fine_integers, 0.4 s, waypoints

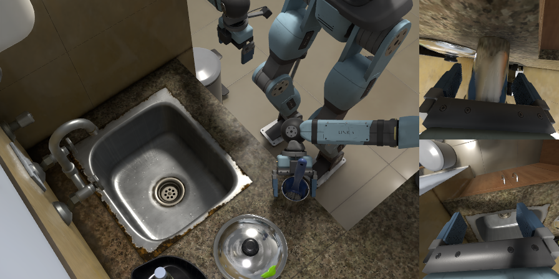R 432 -28 1093, 0 0 -100, 0 100 0, 94. L 553 379 926, 54 65 -53, -77 64 1, 94. Camera 1014 677 2151, -27 -42 -87, -79 61 -5
43167,-2786,109304,-1,-31415,-3,9400,55327,37942,92582,-9160,19752,5175,9400

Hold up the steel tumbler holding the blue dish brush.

43159,-2787,109308,0,-31415,-5,9400,55476,38070,92537,-9143,19796,5036,5400
